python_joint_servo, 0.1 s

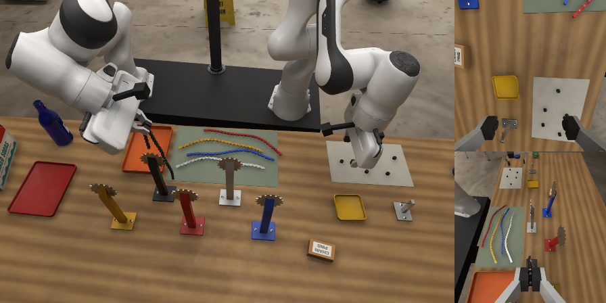R joints -99 -5 119 108 53 66 86, 586 -28 327, -5 70 -71, 100 7 0, 4. L joints -19 -18 -1 147 10 47 67, 471 498 170, 11 -10 -99, -99 -8 -10, 80. Camera 1008 233 857, -58 -9 -81, -14 99 -2
right.servo_j([-1.732, -0.089, 2.084, 1.879, 0.920, 1.146, 1.497])
right.gripper.move(0.004)
left.servo_j([-0.340, -0.310, -0.021, 2.564, 0.170, 0.825, 1.172])
left.gripper.move(0.080)

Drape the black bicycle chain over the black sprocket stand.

right.servo_j([-1.731, -0.065, 2.066, 1.904, 0.910, 1.143, 1.473])
right.gripper.move(0.003)
left.servo_j([-0.340, -0.311, -0.021, 2.565, 0.169, 0.825, 1.173])
